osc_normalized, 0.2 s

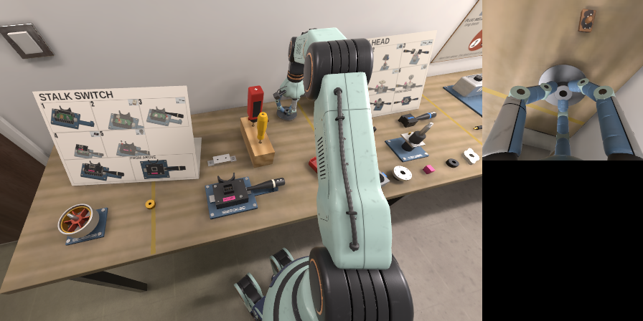R 506 -370 879, -1 0 -100, 92 -38 -1, 21, tips 0 -18 146, 17 9 146, -16 10 146. Base. Head -33 54. Camera 37 170 1466, 49 -32 -81, -55 -84 0

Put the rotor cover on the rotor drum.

[-0.063, 0.042, 0.181, 0.000, 0.000, 0.000, 0.91, 0.000, 0.000, 0.000, 0.000, 0.000, 0.000, 0.001, -0.005, 0.006, 0.000, 0.000, 0.000, 0.000, 0.000]
